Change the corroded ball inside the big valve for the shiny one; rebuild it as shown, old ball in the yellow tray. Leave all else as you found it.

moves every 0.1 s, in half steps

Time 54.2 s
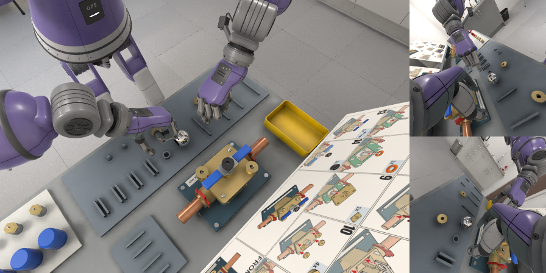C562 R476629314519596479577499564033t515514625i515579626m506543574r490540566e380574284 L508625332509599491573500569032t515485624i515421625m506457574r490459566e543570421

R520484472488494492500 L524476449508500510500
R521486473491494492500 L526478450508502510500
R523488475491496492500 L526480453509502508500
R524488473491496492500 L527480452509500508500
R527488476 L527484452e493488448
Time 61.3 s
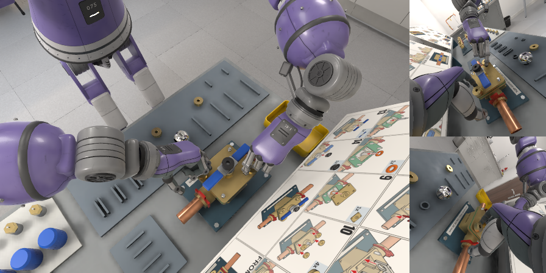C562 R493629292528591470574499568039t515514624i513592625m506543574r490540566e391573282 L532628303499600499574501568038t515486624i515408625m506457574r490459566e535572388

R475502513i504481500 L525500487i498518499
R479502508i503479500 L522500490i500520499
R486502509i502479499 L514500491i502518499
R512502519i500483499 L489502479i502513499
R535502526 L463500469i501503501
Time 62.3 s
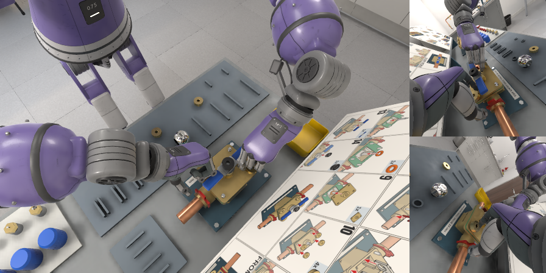C562 R497629291528591470573500568032t515514625i515579626m506543574r490540566e395574282 L528628305500600500573500568032t515485624i515420626m506457574r490459566e537572391

R474500499 L526500501
R475502510i501495500 L526500492i499505499
R474502514i502490500 L529500486i498508499
R474502514i503486500 L529500486i498513499
R475502513i503482500e482490500 L526500489i499518499
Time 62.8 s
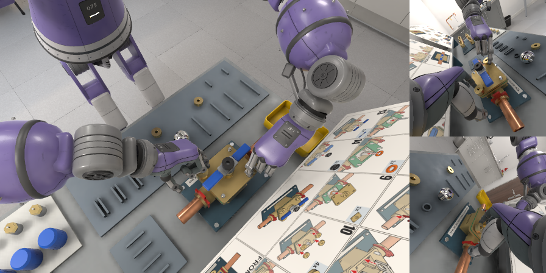C562 R492629293529591471573499568039t515514624i514591625m506543574r490540566e390574282 L533628302499600500573501568037t515486624i514410625m506457574r490459566e535572387

R478502510i503478499 L521500492i500519499
R486502509i502479499 L512500489i502518499
R511502521i501482498 L488502478i502513500
R535502526 L463500467i501504501
R548498516i499503501 L455498481i500495501
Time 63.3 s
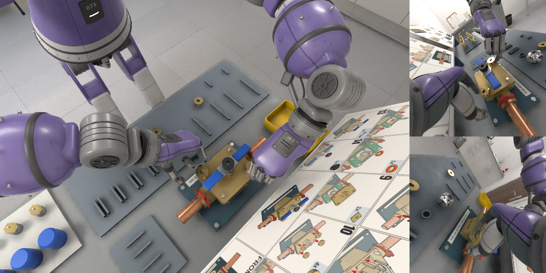C562 R494629298528591471573499568027t515514625i517568624m506543574r490540566e391574282 L530628297500600500573500568028t515485624i515429625m506457574r490459566e532571381

R542496495i498510502 L459496506i500492501
R524496492i498510501 L478496515i500493500
R505498494 Li500496500
L499500501
Ri500501500
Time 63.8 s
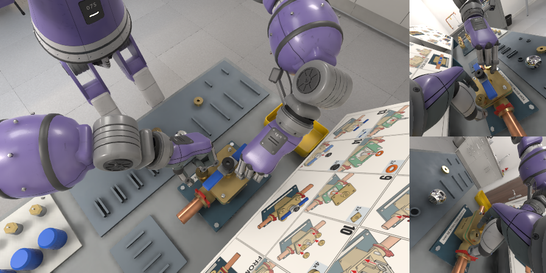C562 R498629296528591470573500568032t515514625i515579625m506543574r490540566e396574282 L526628299500600500573500568032t515485624i515421625m506457574r490459566e533572385

hold
hold
hold
hold
R501502490 L499504513
R502502477499498501500 L500508527e516498528
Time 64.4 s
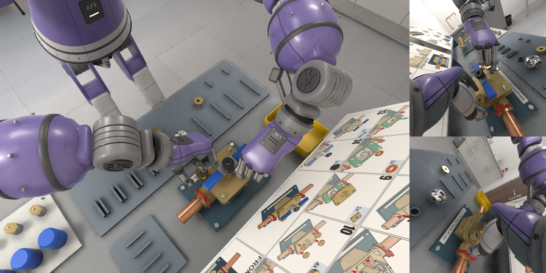C562 R498629296528591470573500568032t515514624i515579625m506543574r490540566e396574282 L526628300500600500573500568032t515485624i515421625m506457574r490459566e534572386

R494502471 L507506534
R486500471 L516500530
R478500483 L521500516
R476500500 L524500500
R475500510i501495500 L526500489i499505500
